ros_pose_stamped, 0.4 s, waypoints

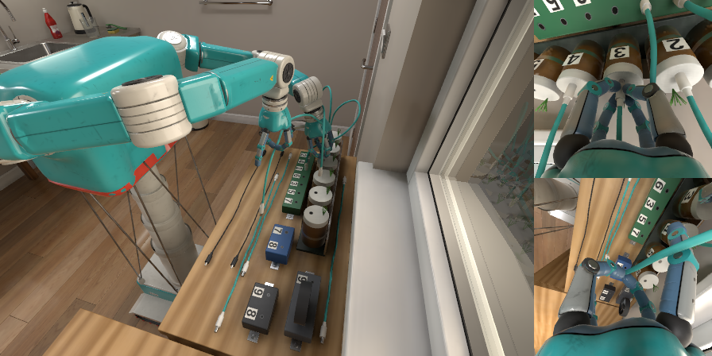R 463 40 256, -2 4 -100, 94 -35 -3, 0, tips 0 -6 112, 75 0 122, 0 8 112, -76 0 122. L 587 200 147, 34 -8 -94, -53 81 -26, 6, tips 0 8 122, 13 0 122, 0 -11 122, -7 0 121. Base. Camera 628 -539 672, -24 72 -66, 96 29 -4
right_pose: {position: {x: 0.4627, y: 0.0396, z: 0.2563}, orientation: {x: -0.822, y: -0.569, z: -0.004, w: 0.022}}
right_gripper: {position: 0.0000}
right_thumb: {thumb_x: 0.0000, thumb_y: -0.0057, thumb_z: 0.1119}
right_index: {index_x: 0.0752, index_y: 0.0000, index_z: 0.1221}
right_middle: {middle_x: 0.0000, middle_y: 0.0076, middle_z: 0.1124}
right_ring: {ring_x: -0.0757, ring_y: 0.0000, ring_z: 0.1219}
left_pose: {position: {x: 0.5866, y: 0.2002, z: 0.1473}, orientation: {x: -0.298, y: 0.938, z: -0.091, w: 0.152}}
left_gripper: {position: 0.0062}
left_thumb: {thumb_x: 0.0000, thumb_y: 0.0082, thumb_z: 0.1218}
left_index: {index_x: 0.0134, index_y: 0.0000, index_z: 0.1225}
left_middle: {middle_x: 0.0000, middle_y: -0.0114, middle_z: 0.1217}
left_ring: {ring_x: -0.0071, ring_y: 0.0000, ring_z: 0.1210}
base: {forward: 0.0000, left: 0.0000, turn_left: 0.000}

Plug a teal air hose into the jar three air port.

right_pose: {position: {x: 0.4627, y: 0.0398, z: 0.2564}, orientation: {x: -0.822, y: -0.570, z: -0.004, w: 0.022}}
right_thumb: {thumb_x: 0.0000, thumb_y: 0.0024, thumb_z: 0.1052}
right_index: {index_x: 0.0757, index_y: 0.0000, index_z: 0.1219}
right_middle: {middle_x: 0.0000, middle_y: -0.0058, middle_z: 0.1025}
right_ring: {ring_x: -0.0756, ring_y: 0.0000, ring_z: 0.1220}
left_pose: {position: {x: 0.5868, y: 0.2010, z: 0.1272}, orientation: {x: -0.299, y: 0.938, z: -0.090, w: 0.151}}
left_gripper: {position: 0.0000}
left_thumb: {thumb_x: 0.0000, thumb_y: -0.0107, thumb_z: 0.1088}
left_index: {index_x: -0.0157, index_y: 0.0000, index_z: 0.1015}
left_middle: {middle_x: 0.0000, middle_y: 0.0164, middle_z: 0.1017}
left_ring: {ring_x: 0.0177, ring_y: 0.0000, ring_z: 0.1013}
base: {forward: 0.0001, left: 0.0000, turn_left: 0.000}
